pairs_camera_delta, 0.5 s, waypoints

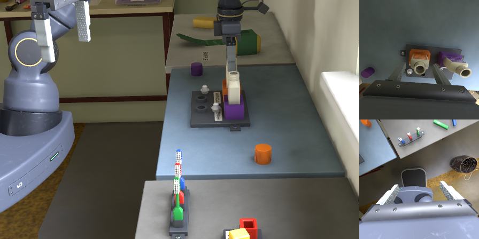R -196 -131 982, 4 91 42, -35 40 -84, 110. L 139 -158 1541, 4 91 42, -3 42 -91, 71. Camera 625, -4 -91 -42

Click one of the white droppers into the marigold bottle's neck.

R: position x=+0 y=+0 z=+0 | L: position x=-54 y=+1 z=+32 rotation rx=+0.0 ry=+0.0 rz=+0.1
